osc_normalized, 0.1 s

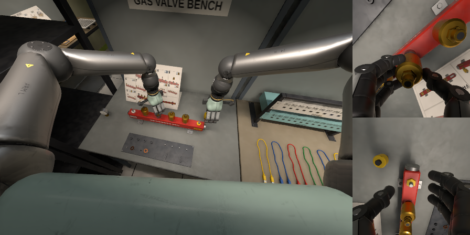R 517 -167 177, -1 1 -100, -100 -2 1, 56, tips 0 -37 145, 23 36 147, 0 36 147, -23 36 147. L 568 141 148, 1 0 -100, 82 57 0, 37, tips 0 25 144, 23 -18 145, 0 -30 147, -23 -17 145. Base. Head 2 57. Camera 127 3 747, 54 2 -84, 4 -100 0

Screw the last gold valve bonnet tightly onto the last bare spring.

[0.000, 0.000, 0.000, 0.000, 0.000, 0.000, 0.12, 0.000, 0.000, 0.000, 0.000, 0.000, 0.000, 0.000, 0.000, 0.000, 0.000, 0.000, 0.000, -0.002, -0.001, -0.025, 0.000, 0.000, 0.000, 0.64, 0.000, 0.000, 0.000, 0.000, 0.000, 0.000, 0.000, 0.000, 0.000, 0.000, 0.000, 0.000, 0.000, 0.000, 0.000, 0.000, 0.000]
